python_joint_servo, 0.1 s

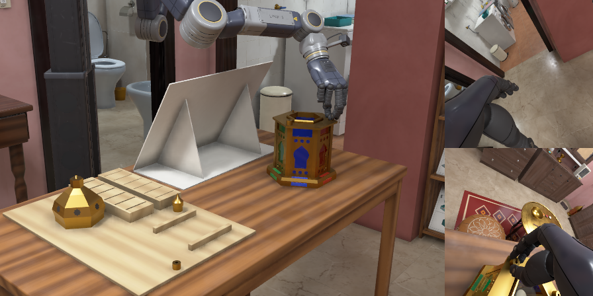R joints 24 48 -64 55 6 -85 96, 600 -276 178, 1 0 -100, 38 -92 0, 7, tips 13 34 124, 23 55 126, 6 57 125, -10 42 56, -22 42 51. L joints 79 20 -11 119 9 -102 -3, 243 549 355, 0 0 -100, -50 -86 0, 96, tips 15 12 123, 21 -106 124, 4 -106 125, -13 -107 122, -28 -104 102. Torso joints 792. Base. Camera 283 -1621 553, 3 94 -33, 100 -3 1
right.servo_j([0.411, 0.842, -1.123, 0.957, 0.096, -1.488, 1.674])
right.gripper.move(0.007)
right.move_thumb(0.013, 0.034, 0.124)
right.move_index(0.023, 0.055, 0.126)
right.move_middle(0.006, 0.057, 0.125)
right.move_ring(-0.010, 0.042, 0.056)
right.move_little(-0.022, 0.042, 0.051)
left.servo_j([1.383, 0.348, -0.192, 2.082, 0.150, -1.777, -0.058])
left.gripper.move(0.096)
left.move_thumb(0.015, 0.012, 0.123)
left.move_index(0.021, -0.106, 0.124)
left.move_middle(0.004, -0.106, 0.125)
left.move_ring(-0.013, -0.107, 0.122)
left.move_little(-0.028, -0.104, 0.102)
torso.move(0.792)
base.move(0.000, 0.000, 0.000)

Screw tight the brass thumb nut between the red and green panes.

right.servo_j([0.171, 0.960, -0.947, 0.604, 0.142, -1.625, 1.979])
right.gripper.move(0.000)
right.move_thumb(0.016, 0.046, 0.121)
right.move_index(0.022, 0.049, 0.124)
right.move_middle(0.005, 0.052, 0.123)
right.move_ring(-0.010, 0.041, 0.057)
right.move_little(-0.021, 0.041, 0.052)
left.servo_j([1.382, 0.348, -0.192, 2.081, 0.150, -1.778, -0.057])
